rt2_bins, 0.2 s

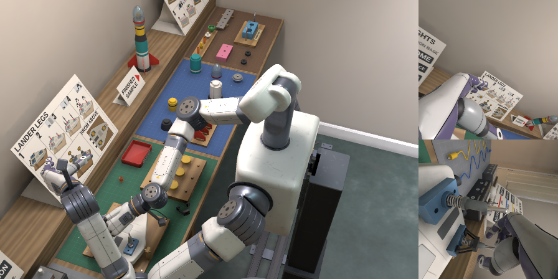R 559 174 966, 85 3 -53, 1 100 8, 22, tips 15 21 124, 15 73 125, 7 43 72, -10 41 62, -22 40 55. L 564 223 1358, 21 -94 -26, -93 -27 26, 96, tips 15 12 123, 21 -106 124, 4 -106 125, -13 -107 122, -28 -104 102. Camera -85 924 2364, 23 -65 -72, -94 -34 1

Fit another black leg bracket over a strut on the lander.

0 123 127 135 128 128 128 196 128 128 128 128 127 128 128 128 128 128 128 129 128 128 130 128 128 128 128 128 128 0 128 128 128 128 128 128 128 128 128 128 128 128 128 128 128
